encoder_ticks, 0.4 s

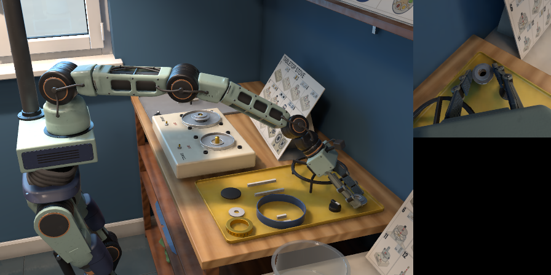R joints 23 83 6 35 -43 22 -132, 827 -370 866, 56 -43 -71, -61 -79 0, 58. Torso joints 415. Base. Camera 47 -1409 1667, 26 86 -44, 96 -29 -1
2308,2995,2111,2447,1563,2301,540,58,415,0,0,2048

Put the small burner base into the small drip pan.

2301,2918,2094,2537,1559,2290,568,49,415,0,0,2048
